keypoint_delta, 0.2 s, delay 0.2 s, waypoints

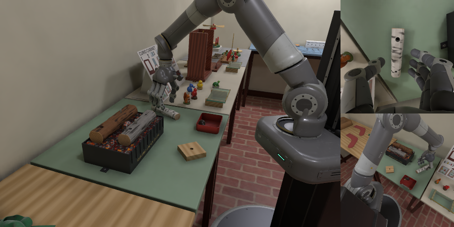R -15 456 1111, 0 100 0, -71 0 -71, 66, tips 0 -45 176, 30 43 178, 0 44 179, -30 44 179. Base. Camera 528, 1 43 90, 100 -2 0

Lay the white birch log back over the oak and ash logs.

R500531500489500489511500511t500506499i500495499m500493499r500494499
